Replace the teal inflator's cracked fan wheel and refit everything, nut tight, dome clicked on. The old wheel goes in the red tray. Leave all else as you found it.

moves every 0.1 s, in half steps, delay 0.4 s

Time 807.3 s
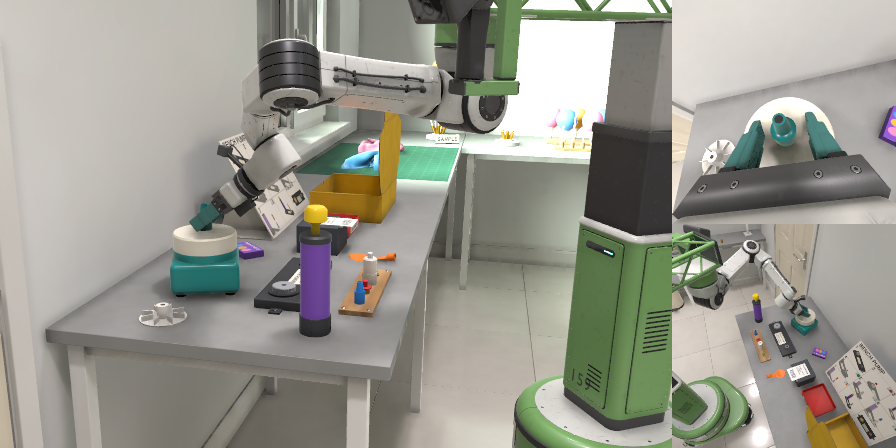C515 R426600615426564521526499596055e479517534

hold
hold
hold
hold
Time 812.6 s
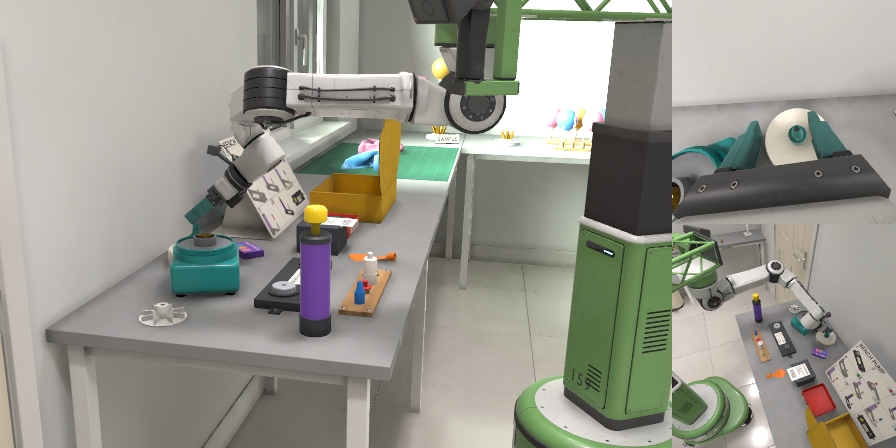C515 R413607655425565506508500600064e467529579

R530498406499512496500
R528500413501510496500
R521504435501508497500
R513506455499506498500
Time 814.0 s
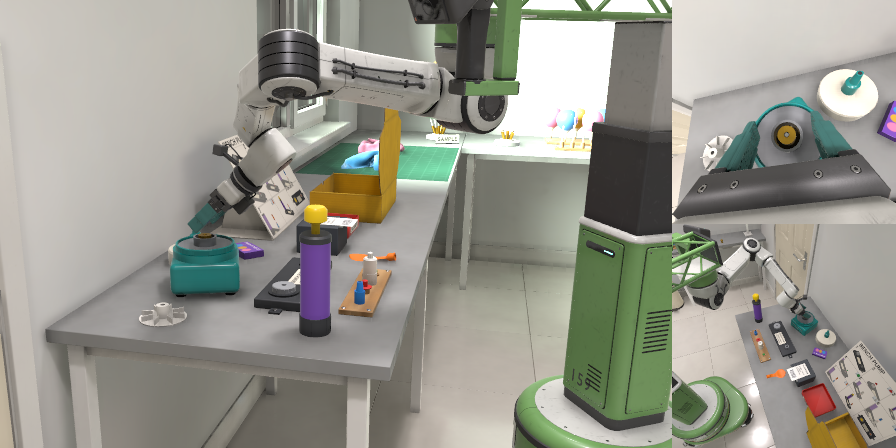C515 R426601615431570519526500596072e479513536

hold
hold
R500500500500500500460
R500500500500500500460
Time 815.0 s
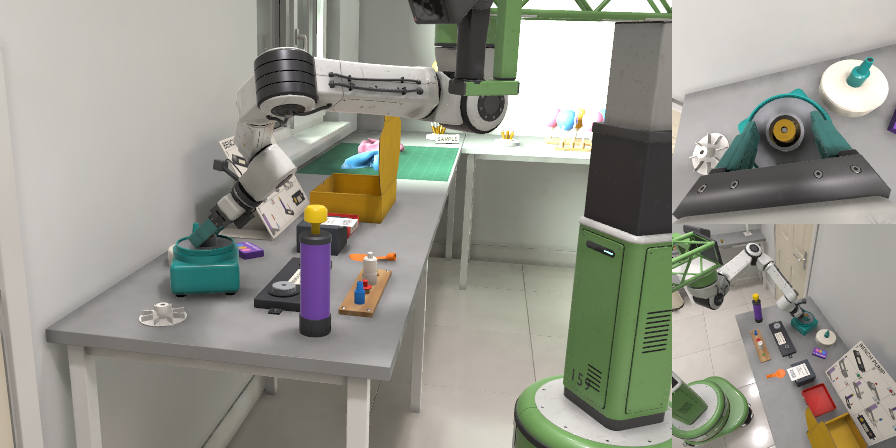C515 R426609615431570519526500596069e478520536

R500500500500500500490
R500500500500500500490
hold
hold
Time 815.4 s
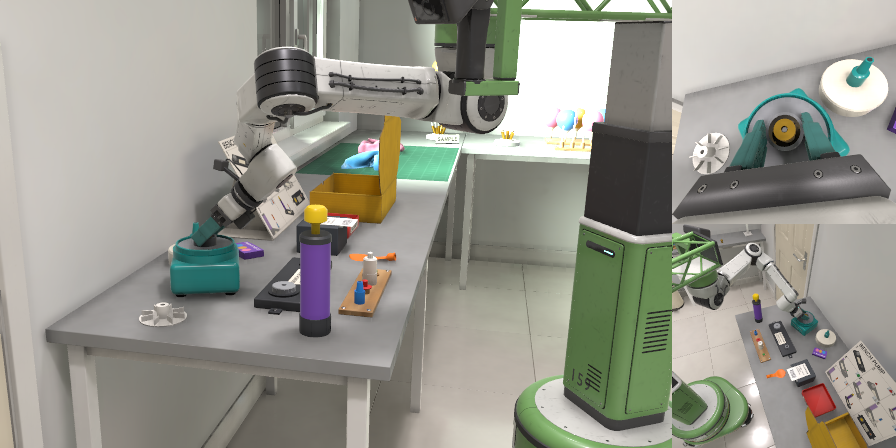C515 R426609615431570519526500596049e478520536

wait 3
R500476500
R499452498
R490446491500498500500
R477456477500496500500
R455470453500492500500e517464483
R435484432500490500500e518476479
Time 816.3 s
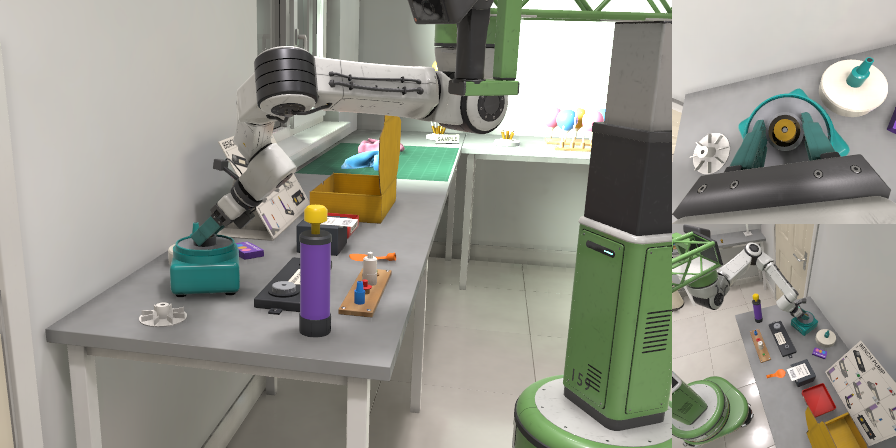C515 R426609615431570519526500596049e478519536

R424494421500490500500e517486477
R423500417500492500500e514494480
R423508417500492500500e508502486
R424516419501490502500e502512493
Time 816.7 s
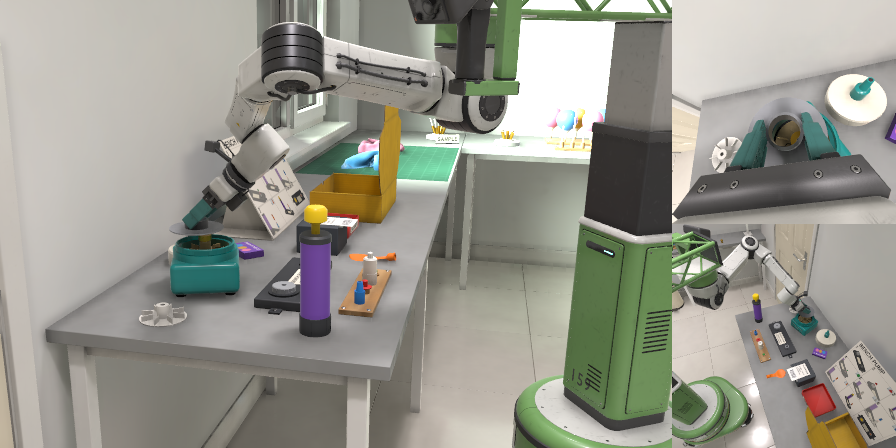C515 R422599611430570518524500597049e481510534

R424526421501490502500e497522497
R428536424500492500500e492532501
R435552432498494501500
R447570443498494501500
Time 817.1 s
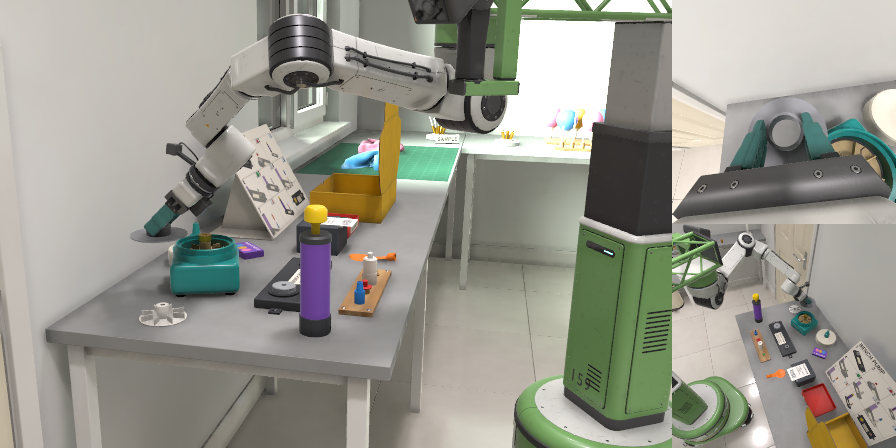C515 R406598594430570513517500598049e484508530

R464590460500494500500
R482598479
R493590494
R499570498
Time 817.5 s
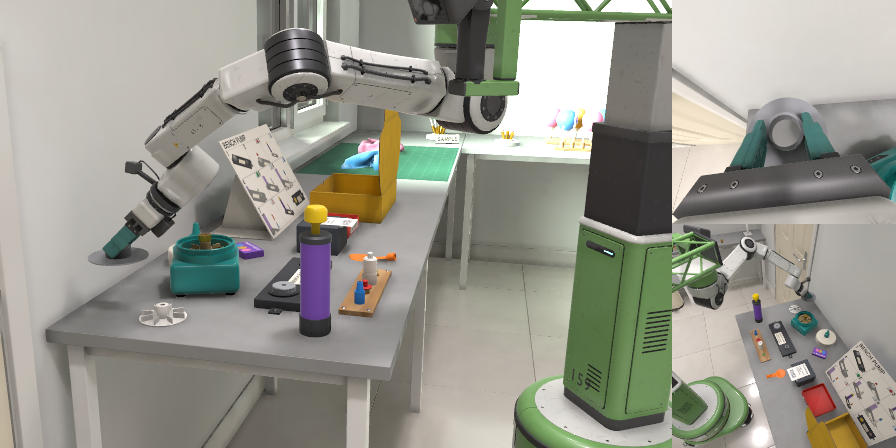C515 R388606576429570508511500599049e482515530

R503546501
R503526501
R501510502
R501502502
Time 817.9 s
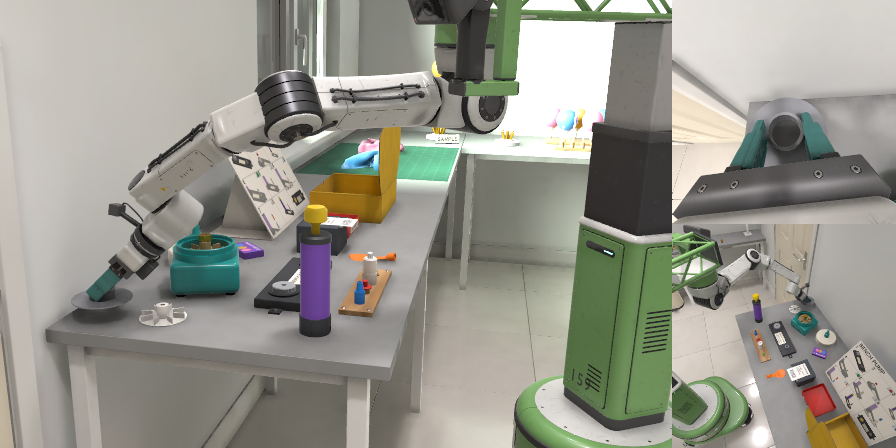C515 R383626570429570506508500600049e479531533

hold
hold
R500500500500500500517
hold
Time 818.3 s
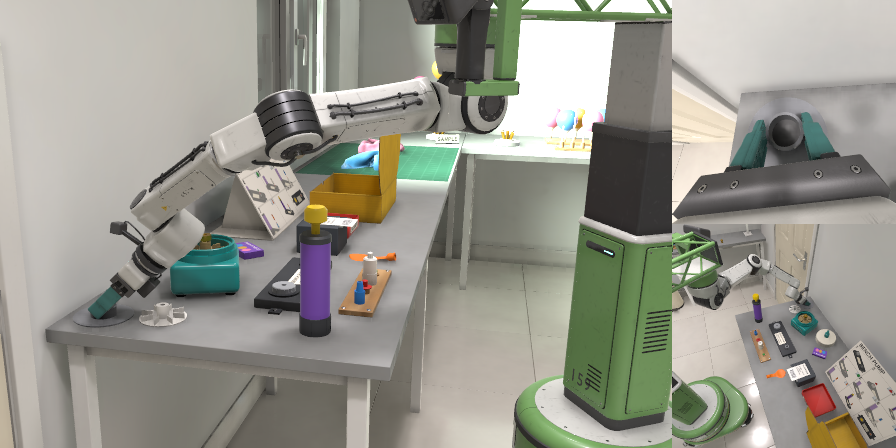C515 R383633570428570506508500600049e479537534

hold
hold
hold
hold
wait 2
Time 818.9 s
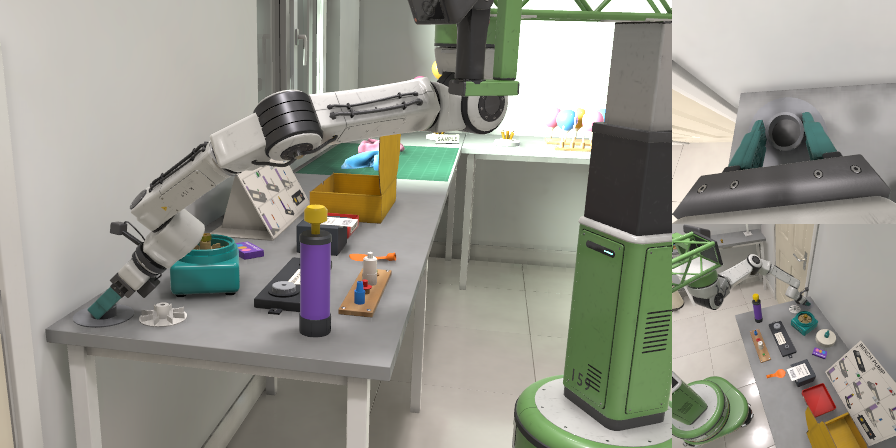C515 R383633570428570506508500600051e479537534

R503474501499500498500
R503450501498502494482e500450494
R508434505495508487500e502442493
R516432513494510479500e509456484
R523426523493512475500e515464477
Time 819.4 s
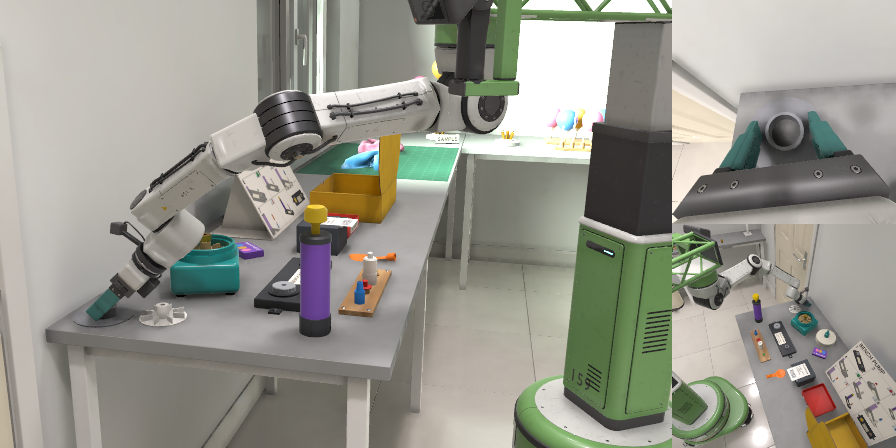C515 R383633570429570506508500600066e479538534

R539432537493516469500e512466485
R550436550492518467500e501456504
R561448563490518465500e495460517
R568460571490518465500e491464527
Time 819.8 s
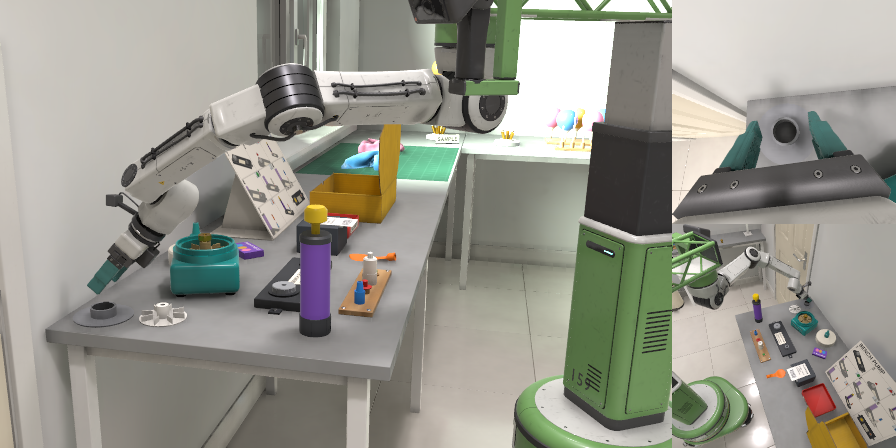C515 R385619572437578506513502599064e479527532

R575472577490516465500
R580480579490516467500
R581488583491516469500e482488543
R581496581491514469500e480490550
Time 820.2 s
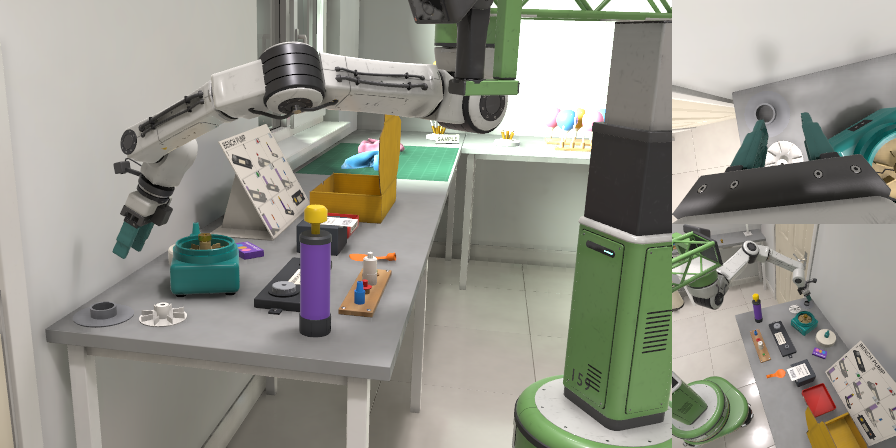C515 R397606583459591507526504596048e480519532

R579500582492514471500e478498555
R570502570493512475500e482500549
R553506551495508481500
R533506531497506486500
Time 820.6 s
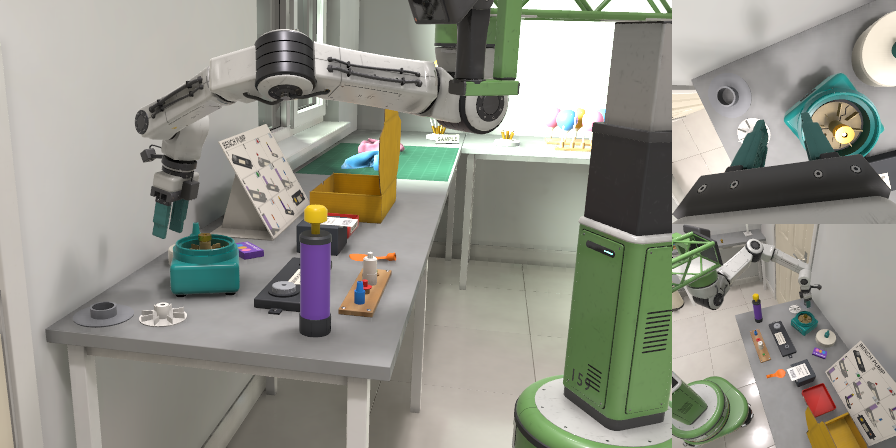C515 R414602600481598504539503592048e477514540

R514502514
hold
R500500500
hold
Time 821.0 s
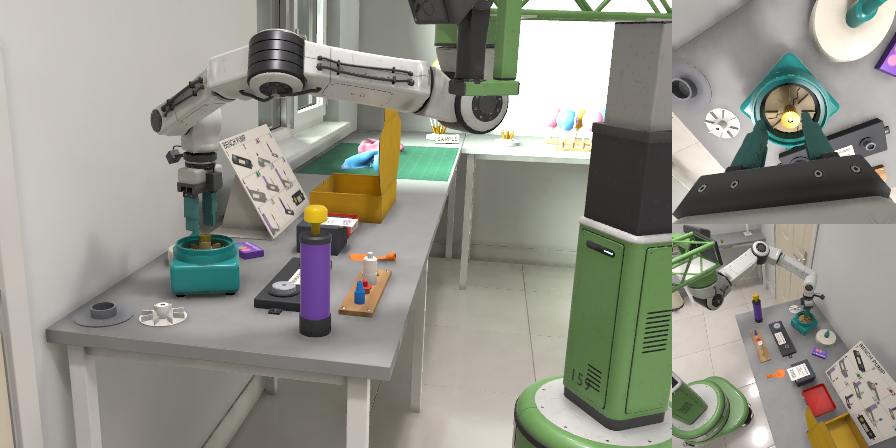C515 R427603613498600500546500589048e473514550

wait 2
R500514500
R500530500
R500532500
R500524500
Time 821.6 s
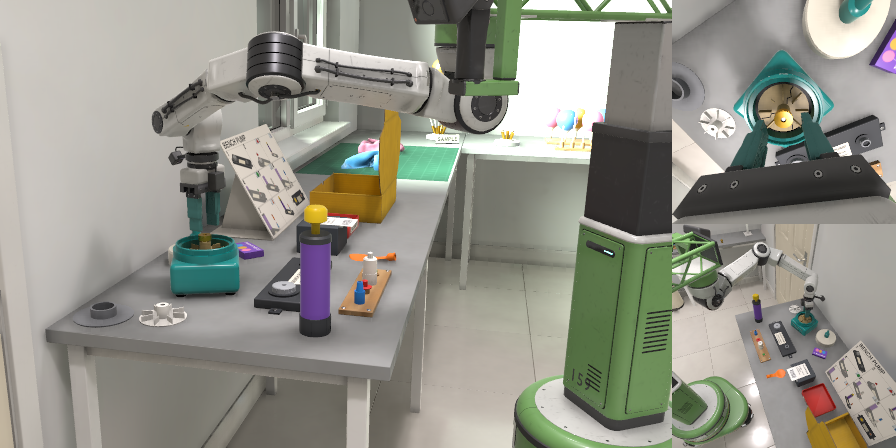C515 R428603615500600500547500588048e472515552

R500512500
hold
hold
R500500500500500500460
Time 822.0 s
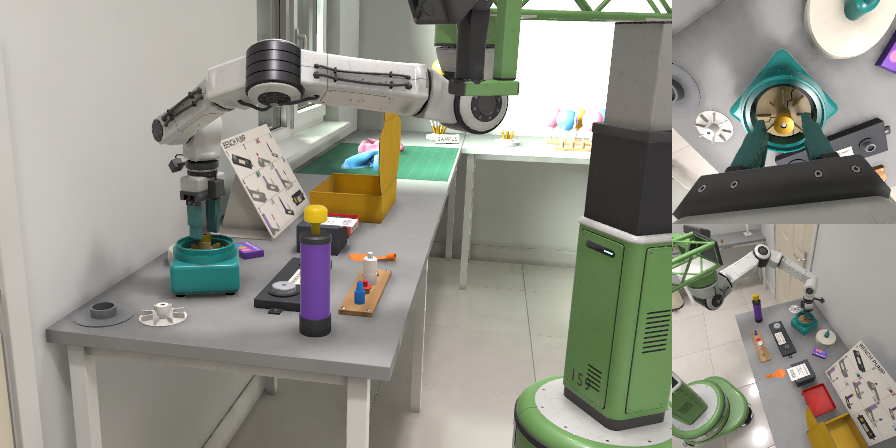C515 R428608615500600500547500588048e472518552

R502500499500500500460
R502500499500500500460
R500498500
R500498500500500500461e499492504
hold
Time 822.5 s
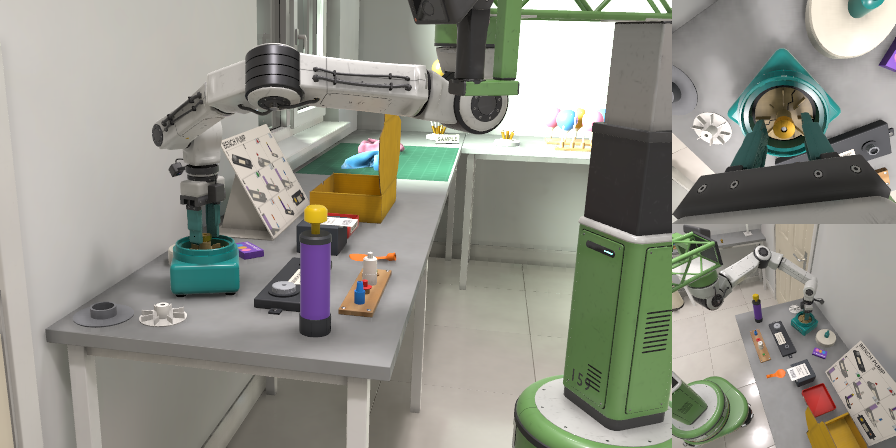C515 R428610614500600500547500588048e472519552

hold
hold
hold
hold
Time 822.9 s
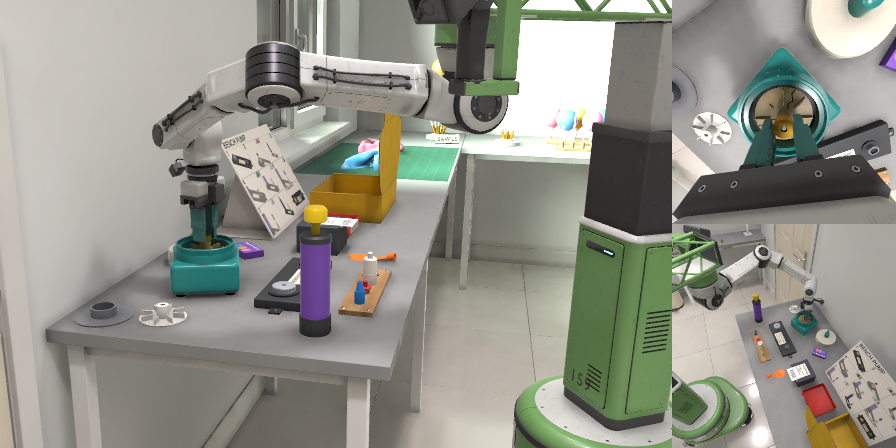C515 R428610614500600500547500588027e472519552

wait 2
R500498500500454500500
R500498500500410500500e499488509
R500498500500392500500
R500498500500396500500e500482511
R500498500500420500500
R500498500500446500500
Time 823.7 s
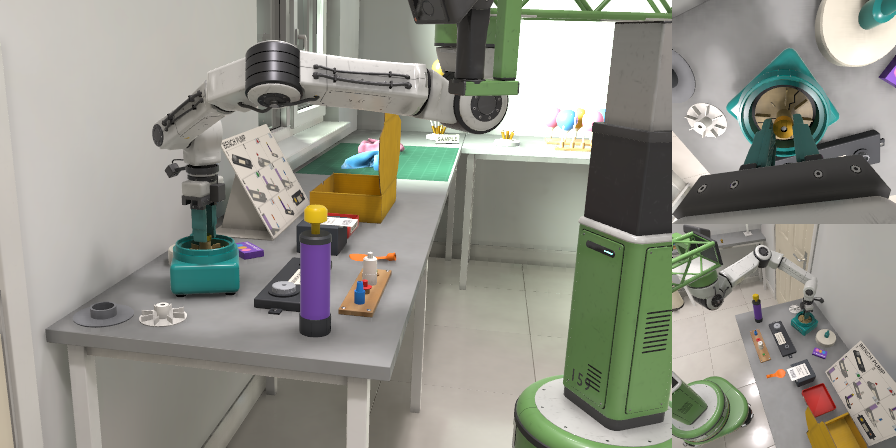C515 R428610614500600500526500597027e472518552

R500498500500460500500
R500498500500464500500e499494504
R500498500500464500500
R500498500500460500500
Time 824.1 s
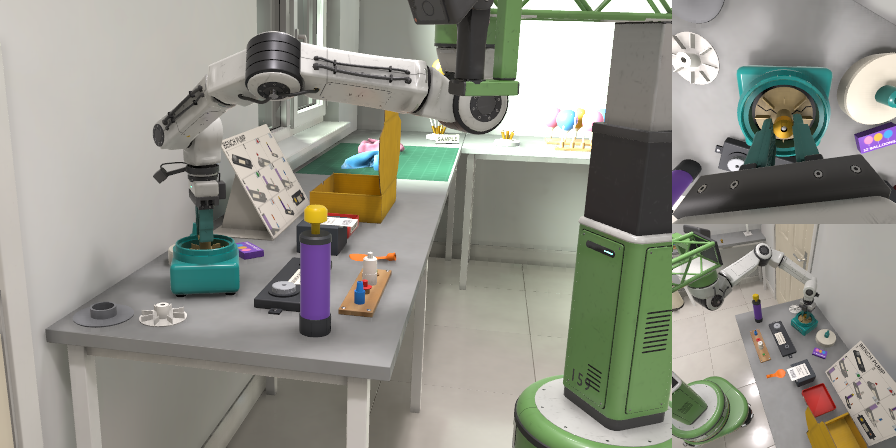C515 R428610614500600500461500592027e472515554

R500498500500436500500e499506498
R500498500500408500500
R500498500500394500500
R500498500500390500500
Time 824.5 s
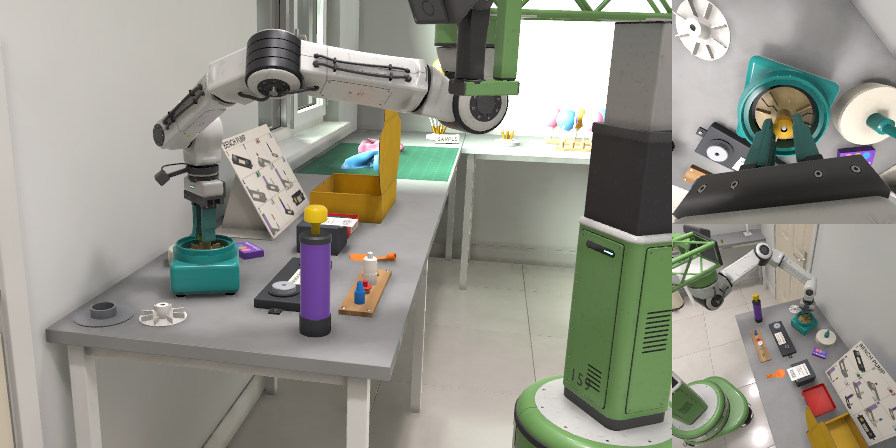C515 R428610614500600500437500578027e472514555

R500498500500390500500
R500498500500392500500e499510496
R500498500500392500500
R500498500500390500500e499496504
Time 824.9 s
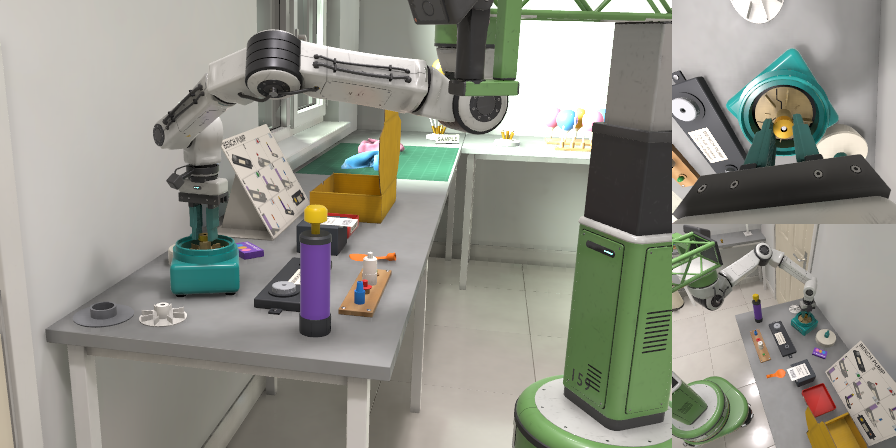C515 R428610614500600500405500531027e472514555

R500498500500390500500e500500500
R500498500500390500500
R500498500500390500500
R500498500500392500500
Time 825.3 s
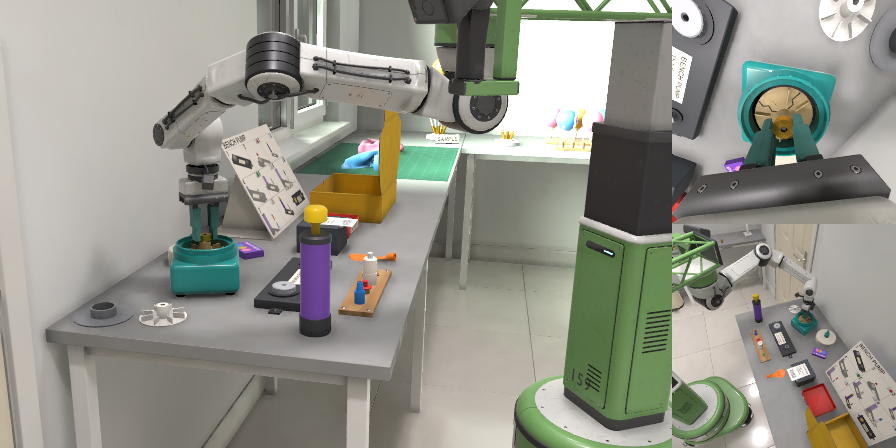C515 R428610614500600500417500444027e472515554

R500498500500392500500
R500498500500390500500
R500498500500390500500e502504493
R500498500500390500500
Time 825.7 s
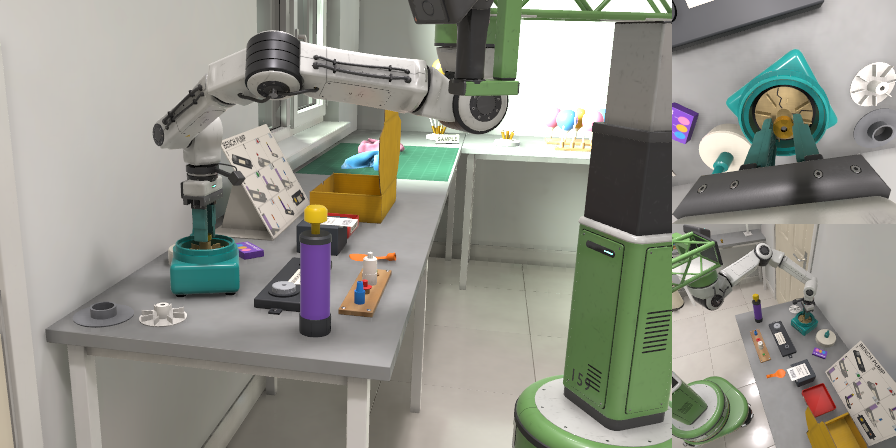C515 R428610614500600500474500404027e472515555

R500498500500390500500
R500498500500392500500e501500497
R500498500500392500500
R500498500500390500500
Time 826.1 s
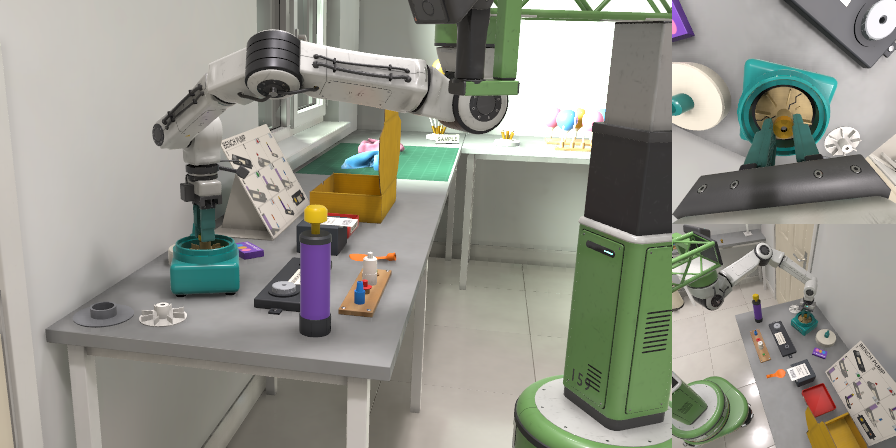C515 R428610614500600500560500420027e472514555

R500498500500390500500e500484511
R500498500500398500510
R500498500500436500500
hold
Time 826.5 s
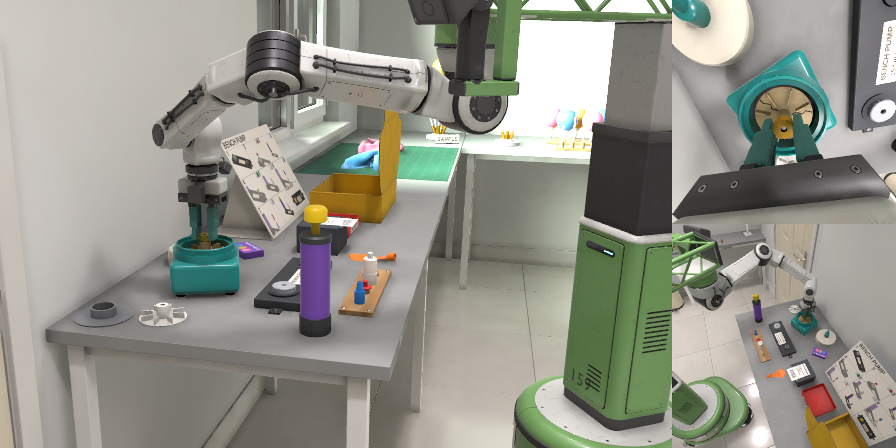C515 R428609614501600500599499488027e472514555

R500498500498496501500
hold
hold
R500500500500508500500
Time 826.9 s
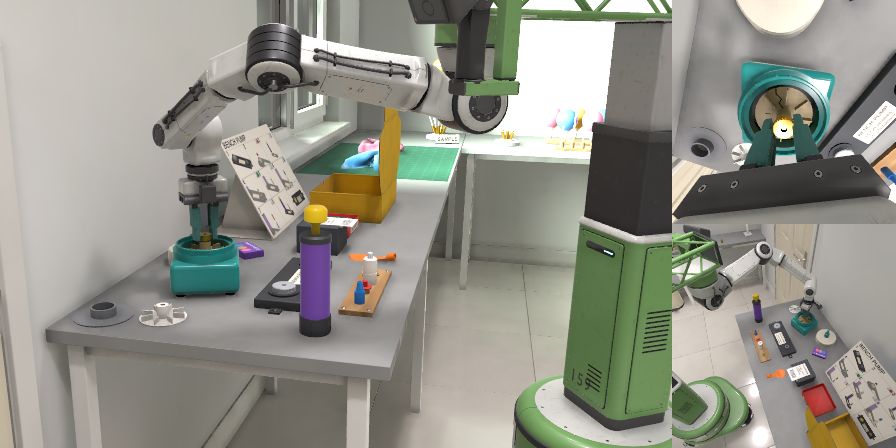C515 R428609614500600500589500545027e472512556

R500500500502546499500
R502498499502588499500e500512489
R502500499500608500500
R501498502500612500500e499516492
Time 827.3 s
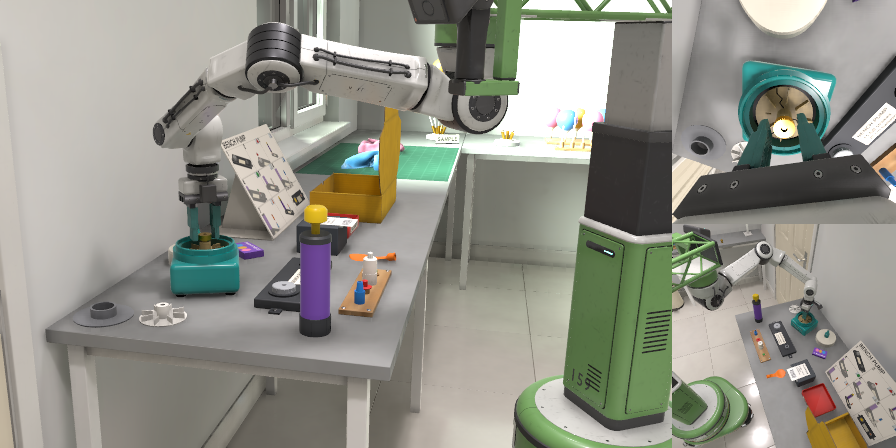C515 R428609614500600499589500546037e472511557

R500500500500612500500
R500500500500612500500e500512494
R500500500500610500500
R500498500500610500500
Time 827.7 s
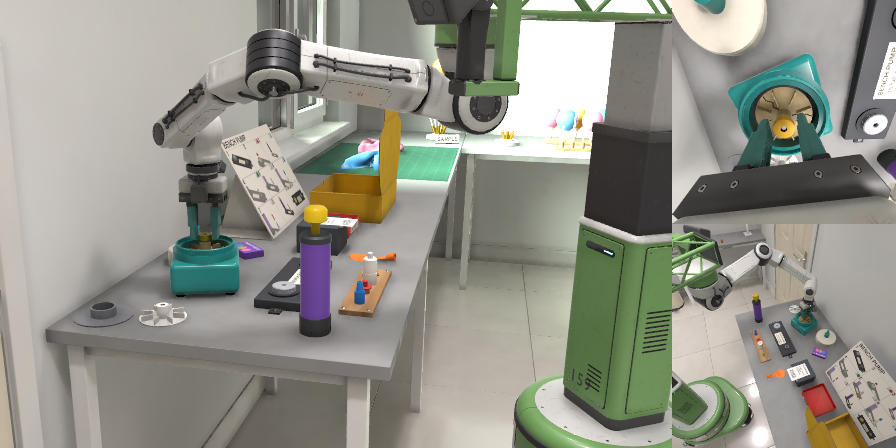C515 R428609615500600500600500494037e472514555

R500500500500612500500e500516494
R500500500500612500500
R500500500500612500500e501508496
R500500500500612500500
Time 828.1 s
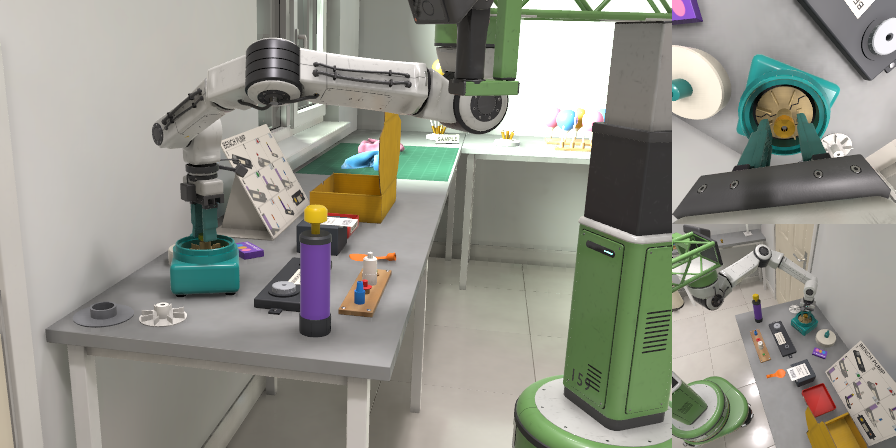C515 R428609614500600500555500416037e472517553

R500498500500612500500
R502500499500610500500e502510493
R500500500500610500500
R501498502500612500500e501506497
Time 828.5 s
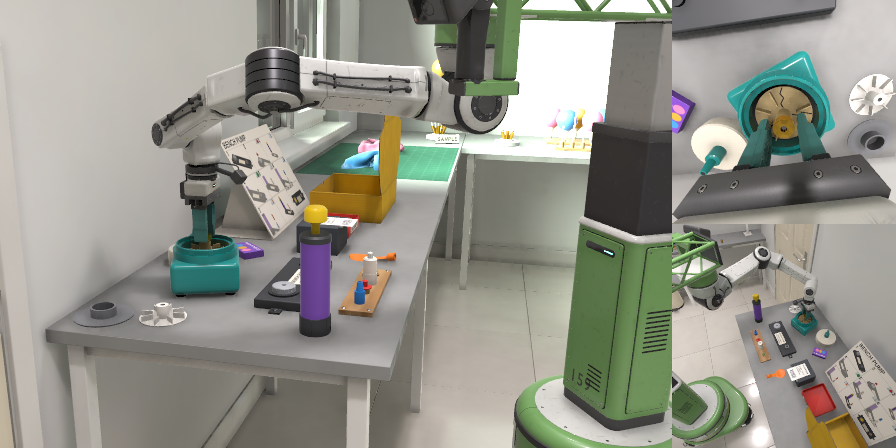C515 R428609614500600500475500403037e472521551

R500500500500612500500
R500498500501612502500e501508496
R500500500500612500500
R500500500500612500500e501510496
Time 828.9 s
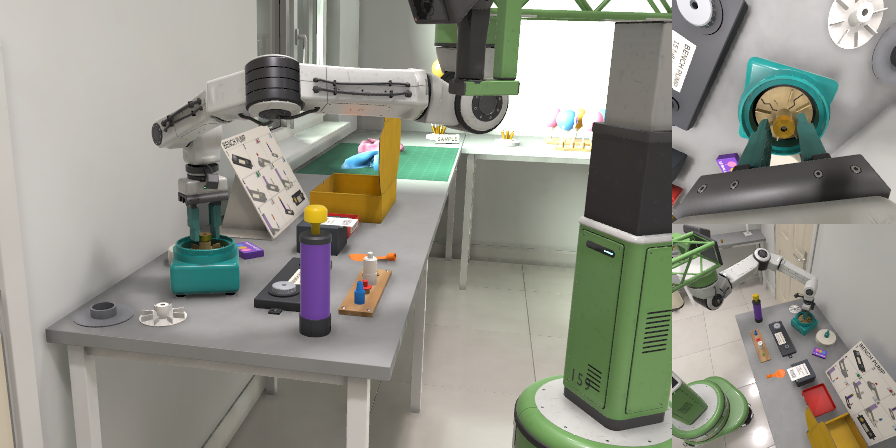C515 R428609614501600500412500453037e472523550

R502500499500612500500
R500498500500610500500e501504497
R501502502500610500500
R500498500500612500500e501502497
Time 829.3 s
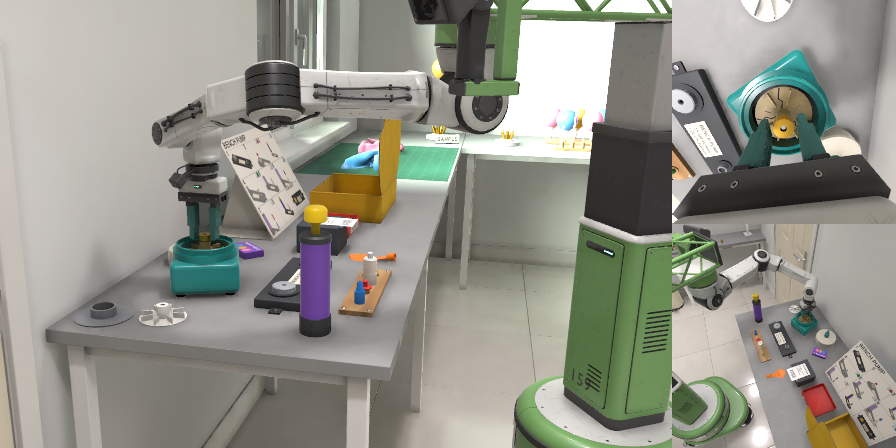C515 R428609615500600500406500533037e472525549

R502498499500612500500
R500500500500612500500e501504497
R500500500500612500500
R500498500500604500500e501508496
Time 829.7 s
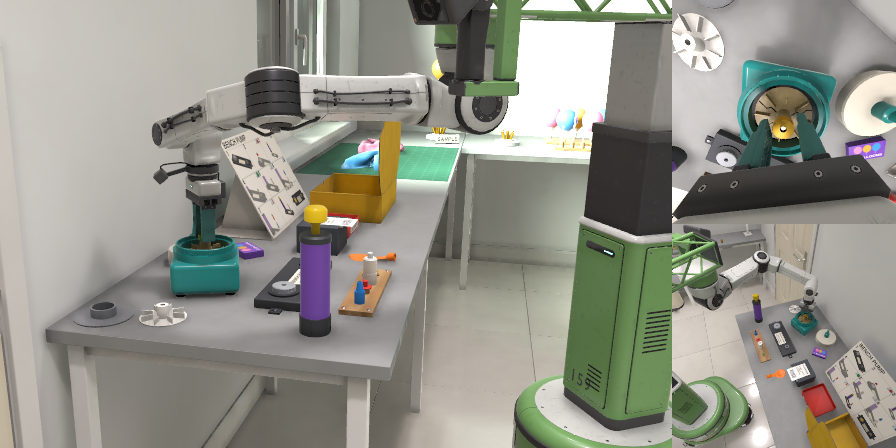C515 R428609615500600500460500592037e472528549

R500500500500566500500
R500500500
hold
R500498500500500500463
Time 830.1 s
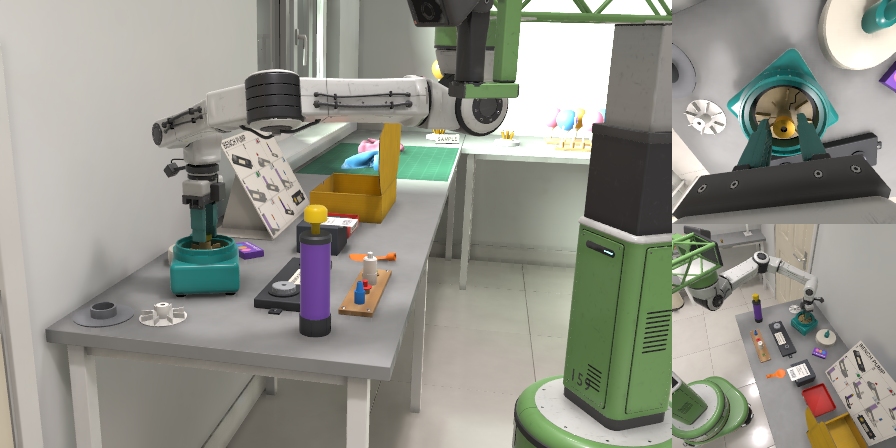C515 R428609614500600500532500595037e472529549

hold
hold
hold
hold
hold
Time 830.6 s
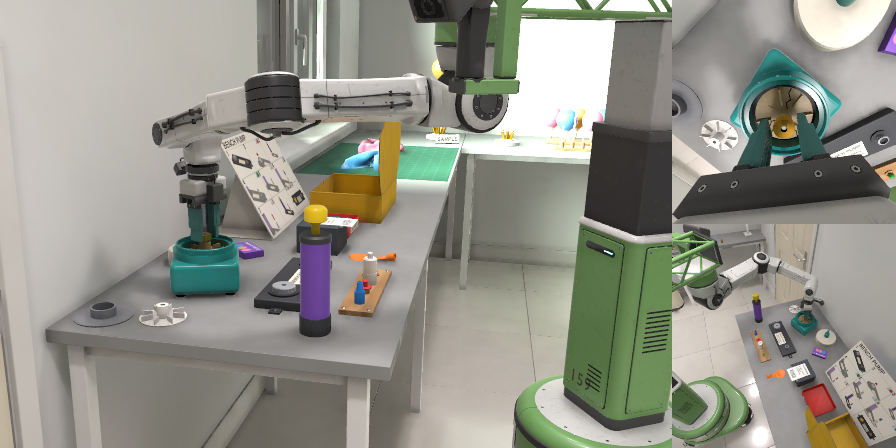C515 R428609614500600500558500582037e472530548

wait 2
R500500500500454500500e500494500
R500498500500408500500
R500498500500390500500
R500498500500390500500
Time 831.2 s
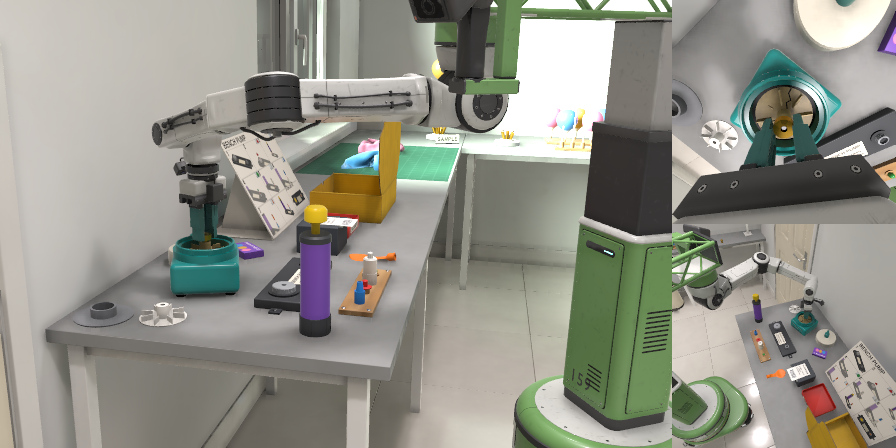C515 R428609614500600500558500582027e472530548

R500498500500390500500
R500498500500388500500
R500498500500388500500
R500498500500390500500
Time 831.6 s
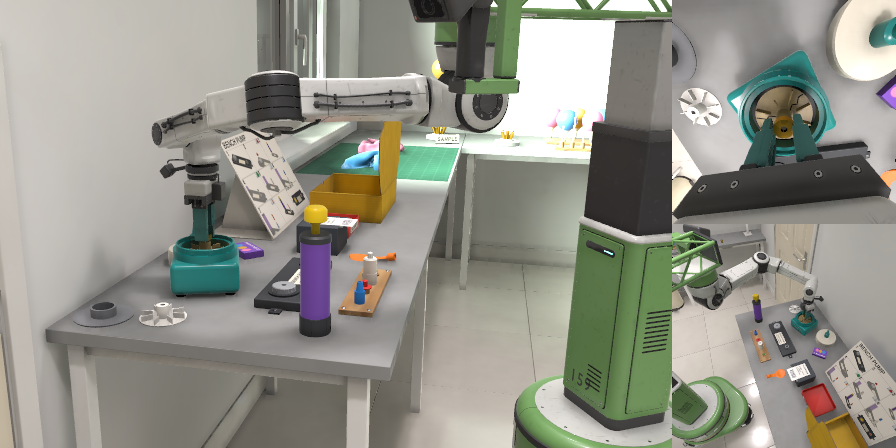C515 R428609614500600500508500600026e472529548

R500498500500390500500
R501498502500388500500
R501498502500388500500
R500498500500390500500
